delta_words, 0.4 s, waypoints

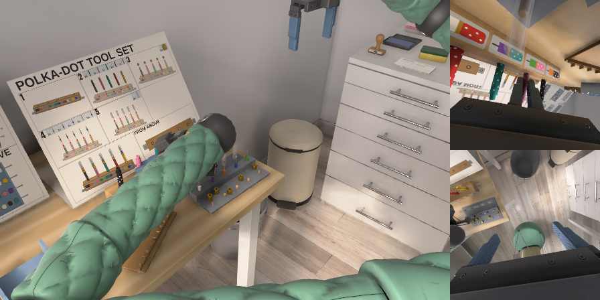R 199 312 866, 0 100 0, 76 0 65, 110. L -186 559 696, -81 57 17, -21 0 -98, 11. Camera 620, 0 59 81, 100 -1 0

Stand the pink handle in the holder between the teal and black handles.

R right 0 tipaway 0 L down 3 tipaway 0 open 14
